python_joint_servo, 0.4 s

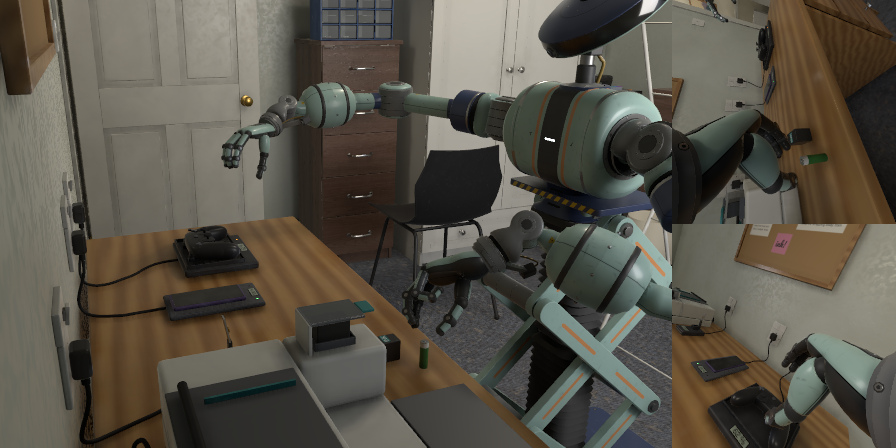R joints 100 68 -103 72 -33 37 132, 669 -421 210, 33 38 -87, 81 36 46, 69, tips 15 5 125, 21 89 125, 4 89 125, -12 89 122. L joints 27 52 -33 130 29 -66 -19, 535 236 80, 60 36 -71, -51 86 0, 34, tips 15 -22 124, 24 -71 125, 7 -71 125, -10 -40 67. Torso joints 273. Camera 1017 1032 552, -35 -88 -31, -93 37 0
right.servo_j([1.753, 1.178, -1.805, 1.255, -0.582, 0.641, 2.311])
right.gripper.move(0.069)
right.move_thumb(0.015, 0.005, 0.125)
right.move_index(0.021, 0.089, 0.125)
right.move_middle(0.004, 0.089, 0.125)
right.move_ring(-0.012, 0.089, 0.122)
left.servo_j([0.478, 0.910, -0.578, 2.274, 0.506, -1.154, -0.334])
left.gripper.move(0.034)
left.move_thumb(0.015, -0.022, 0.124)
left.move_index(0.024, -0.071, 0.125)
left.move_middle(0.007, -0.071, 0.125)
left.move_ring(-0.010, -0.040, 0.067)
torso.move(0.273)

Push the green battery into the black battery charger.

right.servo_j([1.755, 1.178, -1.806, 1.255, -0.584, 0.642, 2.313])
right.move_middle(0.004, 0.090, 0.125)
right.move_ring(-0.012, 0.088, 0.122)
left.servo_j([0.437, 0.899, -0.571, 2.258, 0.477, -1.126, -0.346])
left.gripper.move(0.030)
left.move_thumb(0.015, -0.024, 0.124)
left.move_index(0.024, -0.070, 0.125)
left.move_middle(0.007, -0.070, 0.125)
left.move_ring(-0.010, -0.041, 0.066)
